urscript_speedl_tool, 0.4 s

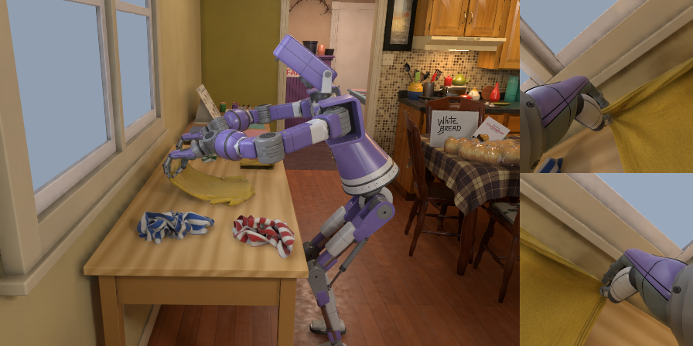R -344 530 1927, -38 92 0, -92 -38 -2, 0, tips 17 42 122, 21 58 125, 4 57 125, -13 52 121. L -340 531 1640, -38 92 -1, 92 38 2, 1, tips 15 -40 123, 20 -56 125, 4 -56 125, -12 -51 122. Base. Camera 1450, 1 30 95, 100 -2 0

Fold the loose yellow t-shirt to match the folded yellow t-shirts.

speedl(in_tool([0.000, 0.038, 0.097, -0.04, 0.00, 0.00]), a=5) # right
rq_move(255) # right
set_thumb([0.000, 0.000, 0.000]) # right
set_index([0.000, 0.000, 0.000]) # right
set_middle([0.000, 0.000, 0.000]) # right
set_ring([0.000, 0.000, 0.000]) # right
speedl(in_tool([-0.001, -0.038, 0.095, 0.03, 0.00, 0.00]), a=5) # left
rq_move(255) # left
set_thumb([0.000, 0.000, 0.000]) # left
set_index([0.000, 0.000, 0.000]) # left
set_middle([0.000, 0.000, 0.000]) # left
set_ring([0.000, 0.000, 0.000]) # left
set_base([0.000, 0.000, 0.000])
